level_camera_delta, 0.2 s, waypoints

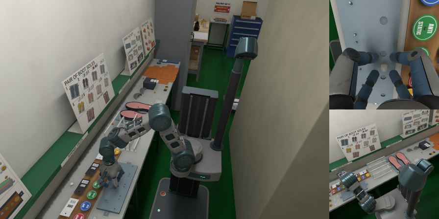R -232 955 686, 0 100 -2, -56 1 83, 39, tips 0 -29 157, 29 0 158, 0 29 158, -29 0 158. Base. Camera 1855, 3 56 83, 100 -5 0

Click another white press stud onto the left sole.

R500511501500500500499t500500500i500500500m500500500r499500500 B500500500
